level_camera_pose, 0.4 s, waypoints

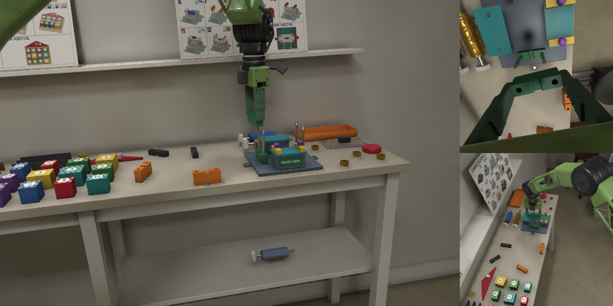R 61 226 1008, -1 100 0, 29 0 -96, 73. Base. Camera 382, -2 32 95, 100 5 0
R515556502499600500529500404073 B500500500

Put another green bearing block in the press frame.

R547554510500600500519500402064
